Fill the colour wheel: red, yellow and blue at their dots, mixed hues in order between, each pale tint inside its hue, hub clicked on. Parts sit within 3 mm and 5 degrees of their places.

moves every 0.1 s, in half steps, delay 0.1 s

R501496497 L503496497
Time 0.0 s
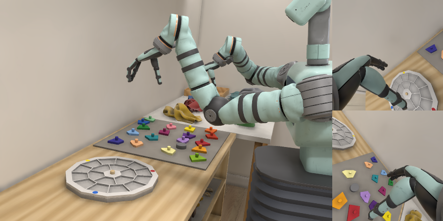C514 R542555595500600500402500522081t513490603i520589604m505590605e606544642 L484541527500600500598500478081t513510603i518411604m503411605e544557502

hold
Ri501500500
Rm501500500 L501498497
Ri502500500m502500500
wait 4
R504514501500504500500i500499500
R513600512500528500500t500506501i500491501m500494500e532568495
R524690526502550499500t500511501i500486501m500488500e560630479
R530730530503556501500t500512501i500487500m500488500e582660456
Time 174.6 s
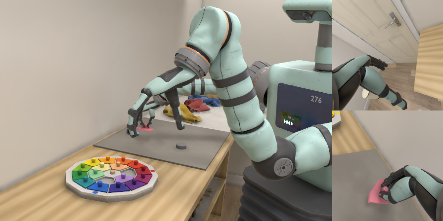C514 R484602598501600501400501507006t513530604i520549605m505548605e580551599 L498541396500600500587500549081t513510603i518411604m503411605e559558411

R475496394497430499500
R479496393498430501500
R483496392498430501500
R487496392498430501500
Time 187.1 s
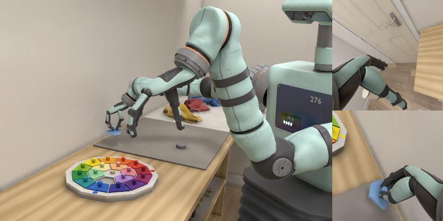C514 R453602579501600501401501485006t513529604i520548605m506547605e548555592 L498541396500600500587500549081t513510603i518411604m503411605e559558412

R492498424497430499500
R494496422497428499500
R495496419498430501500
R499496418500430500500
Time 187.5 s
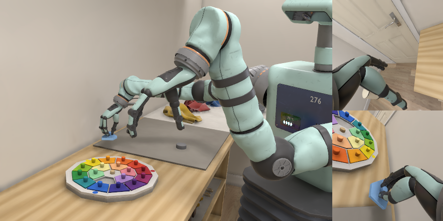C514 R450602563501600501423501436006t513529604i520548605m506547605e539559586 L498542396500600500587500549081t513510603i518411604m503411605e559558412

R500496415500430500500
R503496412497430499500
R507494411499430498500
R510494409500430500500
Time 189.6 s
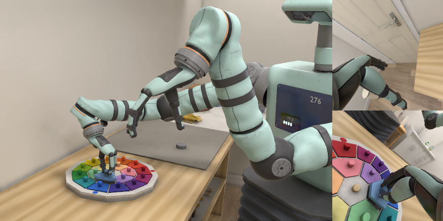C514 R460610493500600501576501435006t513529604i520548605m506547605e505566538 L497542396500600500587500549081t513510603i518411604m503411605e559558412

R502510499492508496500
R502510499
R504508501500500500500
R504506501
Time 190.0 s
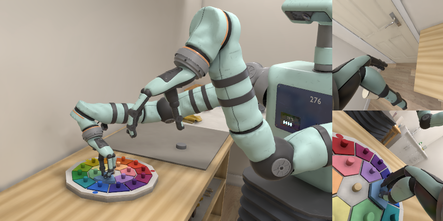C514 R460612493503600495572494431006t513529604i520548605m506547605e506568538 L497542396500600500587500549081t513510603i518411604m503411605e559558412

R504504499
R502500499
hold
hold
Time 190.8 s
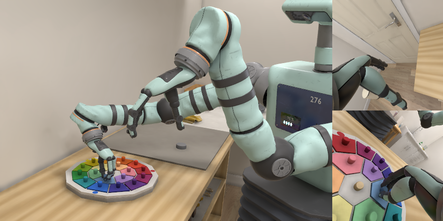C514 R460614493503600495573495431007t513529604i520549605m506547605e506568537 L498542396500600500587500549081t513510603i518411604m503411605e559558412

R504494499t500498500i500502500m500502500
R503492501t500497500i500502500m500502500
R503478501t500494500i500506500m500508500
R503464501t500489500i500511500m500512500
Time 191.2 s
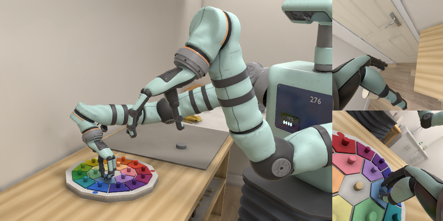C514 R460613493503600495573495431013t513526604i521551605m506550606e506568537 L497542396500600500587500549081t513510603i518411604m503411605e559558412

R501460515501504502500t500485500i500515500m500516500
R497460533503508501500t500483500i499517500m500517500
R492464562504514501500t500488500i499513500m500513500
R486470588504520501500e510484547
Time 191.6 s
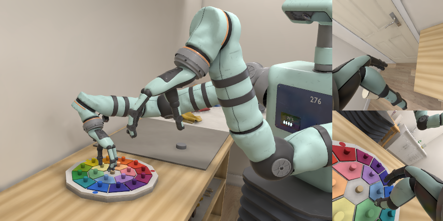C514 R459605499502600497570496428048t513509604i520569606m506569606e506565542 L498542396500600500587500549081t513510603i518411604m503411605e559558412

R487480613503528501500t500498500e519488559
R491490630504534501500e528488568
R502492637504536501500
R514494637503538503500
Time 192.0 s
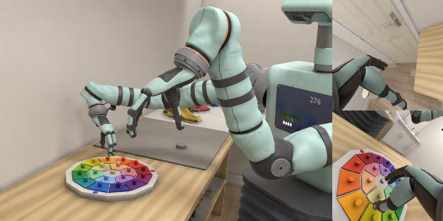C514 R456602521501600499554498416056t513505604i520574605m506574606e510561556 L497542396500600500587500549081t513510603i518411604m503411605e558558412

R531496635503540503500
R546498630502542499500
R562498622502544499500
R579498614502544499500e607490581
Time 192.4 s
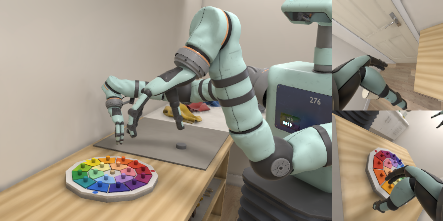C514 R463602554500600500522500402056t513505604i520574605m506574606e525558576 L498541396500600500587500549081t513510603i518411604m503411605e558558412

R597498599499544498500e623496573
R610500588499542498500e630498562
R620500574499540498500e642502547
R628500563499540498500e649506532
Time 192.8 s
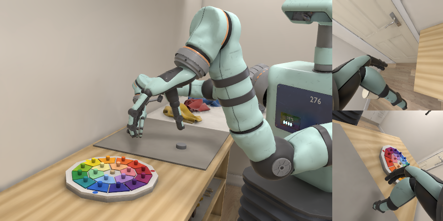C514 R483602576499600500489500401056t513505604i520574605m506574606e552556593 L498541396500600500587500549081t513510603i518411604m503411605e559558412

R635502552499538498500e651510514
R635508541499534498500
R620518528499528496500
R597530517499522496500
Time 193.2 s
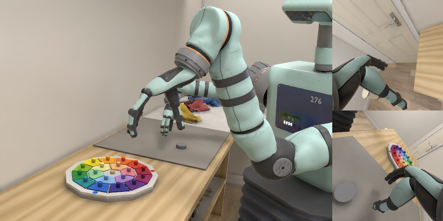C514 R511603587499600501462500407056t513505604i520574605m506574606e586558597 L498541396500600500587500549081t513510603i518411604m503411605e559558411

R567536508499514496500
R542534504499508498500
R522520501
hold
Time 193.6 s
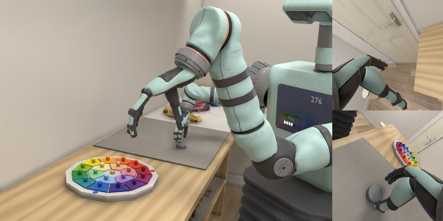C514 R523609589500600501454501411056t513505604i520574605m506574606e601561592 L498541396500600500587500549081t513510603i518411604m503411605e559558411

hold
hold
R504512499t500506500i500496500m500495500
R504524499
R502524499i500495500m500495500
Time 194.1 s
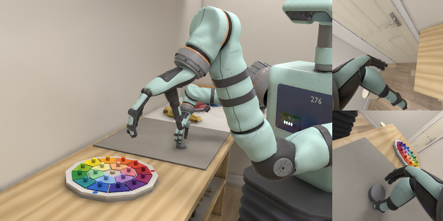C514 R524612589500600501454501411054t513506604i520573605m506573606e602562592 L498541396500600500587500549081t513510603i518411604m503411605e559558411

R502520499t500505500i500495500m500495500
Rt500504500i500495500m500495500
R502500499t500504500i500495500m500494500
Rt500499500i500495500m500499500
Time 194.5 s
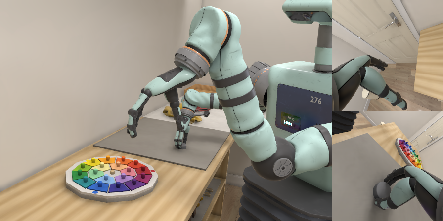C514 R524617589500600500454500411042t513512604i520567605m506566606e601565591 L498542396500600500587500549081t513510603i518411604m503411605e559558411

Ri500495500
Rt500505500i500499500m500497499
Rt501513498i500497499m499493498
Rt501515498i500496499
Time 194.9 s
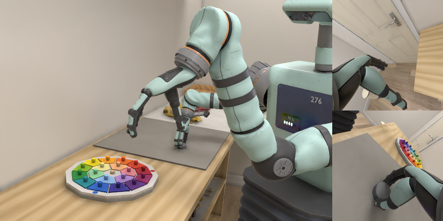C514 R524617589500600501454501411040t513511605i520563606m506565606e601565591 L498542396500600500587500549081t513510603i518411604m503411605e559558411

hold
Rt501514498i499493499m500492498
hold
R504494499
R504478499t501515497
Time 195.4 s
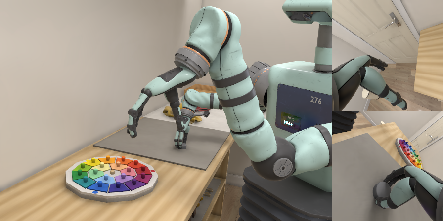C514 R524617589500600501454501411038t513513604i520563605m505564605e601565591 L498542396500600500587500549081t513510603i518411604m503411605e559558411

R499462498i499493499m500492498
R489454493
R474452486500502500500t500516497i499492499
R451456475500504500500m500491498
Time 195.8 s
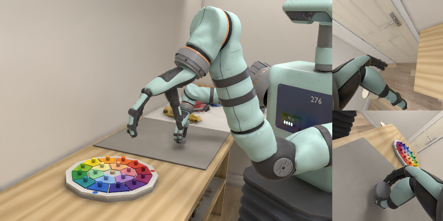C514 R523610588500600501454501411038t513514604i520563605m505564605e601561593 L498541396500600500587500549081t513510603i518411604m503411605e559558411

R430462463498506501500e440496517
R412474448498506501500t501517497
R403484435501508502500t501518496i499491498m500490497
R404490426501508502500
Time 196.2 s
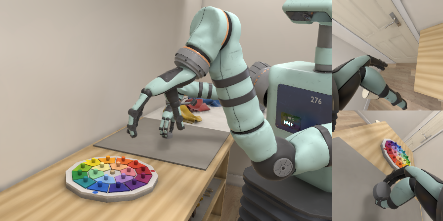C514 R508603580501600500450501413037t513514604i520563605m505564605e589559596 L498542396500600500587500549081t513510603i518411604m503411605e559558411

R407494418501508502500
R414496412499510503500
R420496405499510503500e410510485
R429494400501510502500e412508480
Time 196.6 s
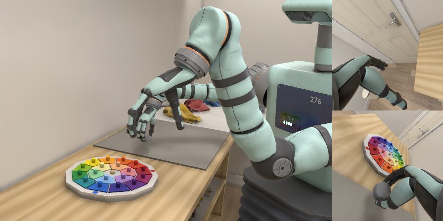C514 R485602560501600500444501417037t512514604i520563605m505564605e569559596 L497542396500600500587500549081t513510603i518411604m503411605e559558411

R435494394501510502500
R444496388499508503500
R453498385499508503500
R460498381499508503500
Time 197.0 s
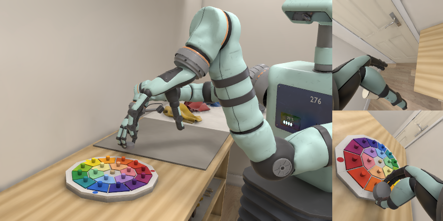C514 R471602537502600501439502421037t512514604i520563605m505564605e549559591 L497542396500600500587500549081t513510603i518411604m503411605e559558411

R469502382499508503500e427524449
R479512397499508503500
R487520415497506503500
R496522440
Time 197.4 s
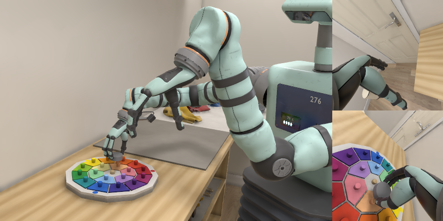C514 R464605514501600501434502425037t512514604i520563605m505563605e533562581 L497542396500600500587500549081t513510603i518411604m503411605e559558412

R499522462
R502512480
hold
hold
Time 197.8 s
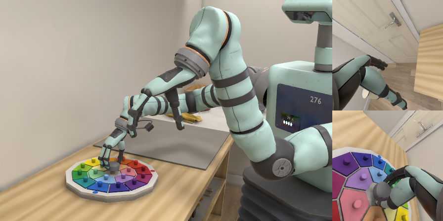C514 R463609507501600500433501425037t512514604i520563605m505563605e530567576 L497542396500600500587500549081t513510603i518411604m503411605e559558412

hold
R502498499
R502502499
R504508499
R504512499
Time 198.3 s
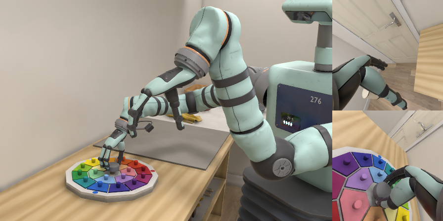C514 R463610506500600500433500425037t512514604i520563605m505563605e530568576 L498542396500600500587500549081t513510603i518411604m503411605e559558412

R502510499
R502506499
R502504499
R504502501
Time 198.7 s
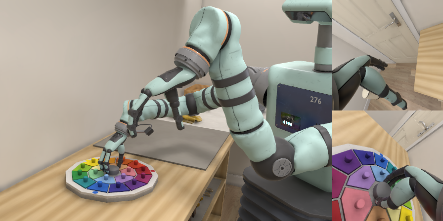C514 R463612506501600500433500425037t512514604i520563605m505563605e530570575 L498542396500600500587500549081t513510603i518411604m503411605e559558412

R504502499500502500500
R502502499
R502502499
hold
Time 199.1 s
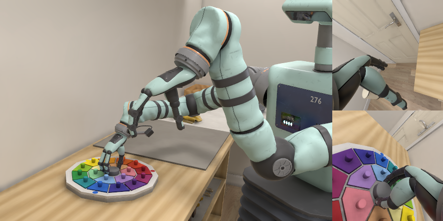C514 R463613506501600500433500426037t512514604i520563605m505563605e531570575 L498541396500600500587500549081t513510603i518411604m503411605e559558412

hold
R502498499
R502494499
R504492499
R504490499
hold
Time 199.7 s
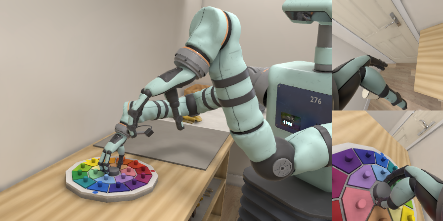C514 R463613506501600500433501426037t512513604i520563605m505563605e531570575 L497542396500600500587500549081t513510603i518411604m503411605e559558412

hold
hold
R502494499t501510499i499496499m500495499
R502496499t500499500i500499500m500499500
Ri500501500m500501500
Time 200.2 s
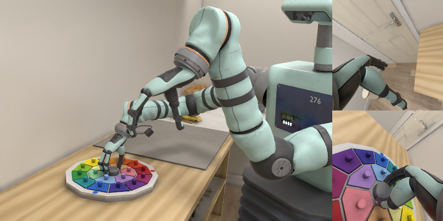C514 R463613506501600500433501426038t512513604i520563605m505563605e531570575 L497541396500600500587500549081t513510603i518411604m503411605e559558412

Rt500499500i500502500m500502500
R504494501t500499500i500502500m500502500
R504490501t500498500i500503500m500503500
R502476499t500493500i500508500m500508500
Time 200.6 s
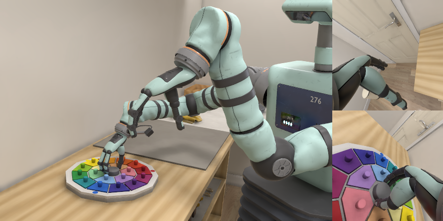C514 R463613506501600500433500426042t512511604i520565605m505566605e531570575 L498542396500600500587500549081t513510603i518411604m503411605e559558412

R506454500t500488500i500513500m500513500
R524416502500494500500t500487500i500514500m500514500
R549384508500486500500i500510500e503428537
R588392514500476500500e528428549
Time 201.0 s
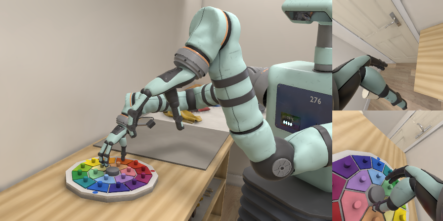C514 R465603507500600500434500425065t512500605i520578605m505578606e530563578 L497542396500600500587500549081t513510603i518411604m503411605e559558412

R619420517500468500500e552444552
R627454519501466497500e565474547
R619482517501468497500e564502532
R588494514501476497500
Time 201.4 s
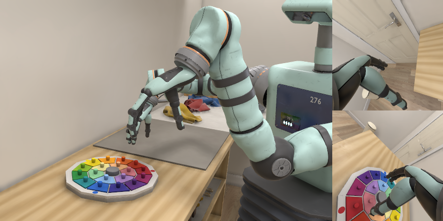C514 R487585510499600500451500413075t512496604i520583605m505583605e540552589 L498541396500600500587500549081t513510603i518411604m503411605e558558412

R554496509501486496500
R527498503501492496500
hold
hold
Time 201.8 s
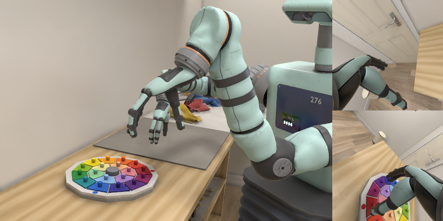C514 R500585513500600501462500407075t512496604i520583605m505583605e549553593 L498542396500600500587500549081t513510603i518411604m503411605e559558411

R504498499500500500500
hold
hold
hold
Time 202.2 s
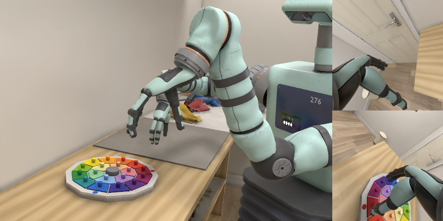C514 R500585512500600501462501407075t512496604i520583605m505583605e549553593 L498542396500600500587500549081t513510603i518411604m503411605e558558412

hold
hold
hold
hold
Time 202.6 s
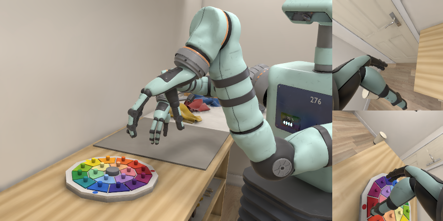C514 R500585512500600501462501407075t512496604i520583605m505583605e549553593 L497542396500600500587500549081t513510603i518411604m503411605e559558412

hold
hold
hold
hold
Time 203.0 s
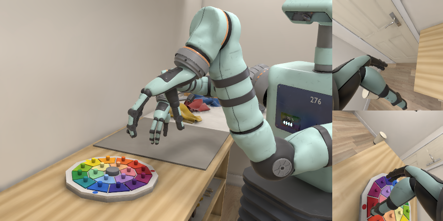C514 R500585512500600501462501407075t512496604i520583605m505583605e549553593 L498542396500600500587500549081t513510603i518411604m503411605e559558412

done
